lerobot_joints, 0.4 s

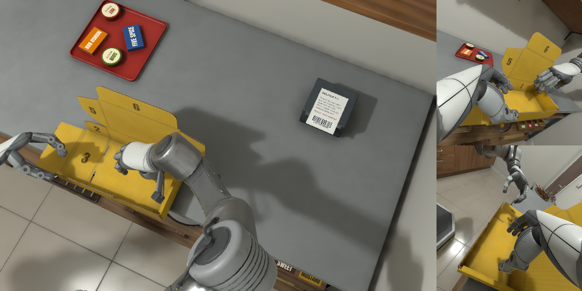R joints 102 52 -131 97 -7 27 85, 584 -101 115, -1 -2 -100, -1 100 -2, 73, tips 11 6 134, 25 96 135, 6 96 135, -11 97 131. L joints 5 39 -26 133 38 -44 75, 521 108 118, 4 -88 -47, -100 -5 0, 49, tips 13 -18 134, 25 -83 135, 7 -83 136, -11 -84 131. Torso joints 749. Base. Camera 327 -431 1253, 33 16 -93, 42 -91 -1
{"right_j1.pos": 102.0, "right_j2.pos": 51.6, "right_j3.pos": -131.3, "right_j4.pos": 97.3, "right_j5.pos": -7.4, "right_j6.pos": 27.0, "right_j7.pos": 84.6, "right_grip.pos": 71, "right_thumb_x.pos": 11.3, "right_thumb_y.pos": 6.3, "right_thumb_z.pos": 134.2, "right_index_x.pos": 24.8, "right_index_y.pos": 95.6, "right_index_z.pos": 135.4, "right_middle_x.pos": 6.4, "right_middle_y.pos": 95.8, "right_middle_z.pos": 135.3, "right_ring_x.pos": -11.2, "right_ring_y.pos": 96.7, "right_ring_z.pos": 131.2, "left_j1.pos": 4.8, "left_j2.pos": 39.2, "left_j3.pos": -26.1, "left_j4.pos": 133.4, "left_j5.pos": 37.8, "left_j6.pos": -44.2, "left_j7.pos": 75.0, "left_grip.pos": 47, "left_thumb_x.pos": 13.3, "left_thumb_y.pos": -18.2, "left_thumb_z.pos": 134.1, "left_index_x.pos": 25.1, "left_index_y.pos": -83.2, "left_index_z.pos": 135.3, "left_middle_x.pos": 6.9, "left_middle_y.pos": -83.3, "left_middle_z.pos": 135.5, "left_ring_x.pos": -11.2, "left_ring_y.pos": -84.2, "left_ring_z.pos": 131.3, "t1.pos": 748.5, "forward.pos": 0.0, "left.pos": 0.0, "turn_left.pos": 0.0}

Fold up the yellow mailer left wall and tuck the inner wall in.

{"right_j1.pos": 102.7, "right_j2.pos": 50.0, "right_j3.pos": -131.9, "right_j4.pos": 97.3, "right_j5.pos": -7.6, "right_j6.pos": 25.9, "right_j7.pos": 85.6, "right_grip.pos": 71, "right_thumb_x.pos": 11.5, "right_thumb_y.pos": 6.2, "right_thumb_z.pos": 134.2, "right_index_x.pos": 24.8, "right_index_y.pos": 95.8, "right_index_z.pos": 135.4, "right_middle_x.pos": 6.3, "right_middle_y.pos": 95.9, "right_middle_z.pos": 135.3, "right_ring_x.pos": -11.2, "right_ring_y.pos": 96.7, "right_ring_z.pos": 131.2, "left_j1.pos": 4.8, "left_j2.pos": 39.2, "left_j3.pos": -26.1, "left_j4.pos": 133.4, "left_j5.pos": 37.9, "left_j6.pos": -44.2, "left_j7.pos": 75.0, "left_grip.pos": 47, "left_thumb_x.pos": 12.7, "left_thumb_y.pos": -18.3, "left_thumb_z.pos": 134.1, "left_index_x.pos": 25.1, "left_index_y.pos": -83.2, "left_index_z.pos": 135.3, "left_middle_x.pos": 6.9, "left_middle_y.pos": -83.3, "left_middle_z.pos": 135.5, "left_ring_x.pos": -11.1, "left_ring_y.pos": -84.6, "left_ring_z.pos": 131.2, "t1.pos": 748.5, "forward.pos": 0.0, "left.pos": 0.0, "turn_left.pos": 0.0}
